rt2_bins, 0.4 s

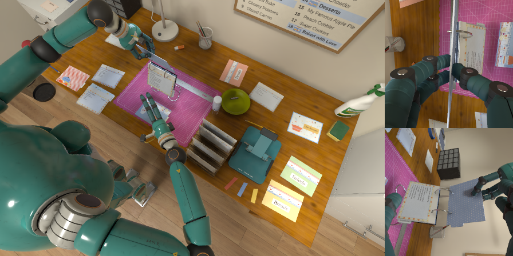R 392 -128 284, 45 88 -15, 17 8 98, 119, tips 0 -69 146, 12 68 147, -12 68 147. L 585 9 329, 38 -25 -89, -92 1 -39, 0, tips 0 10 145, 12 -3 146, -12 -2 147. Base. Camera 218 -458 948, 28 20 -94, 55 -83 -1

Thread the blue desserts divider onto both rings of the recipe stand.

0 128 128 128 128 128 128 13 128 128 128 128 128 128 128 128 128 100 129 111 125 87 134 255 128 128 128 128 128 128 128 128 128 128 128 128
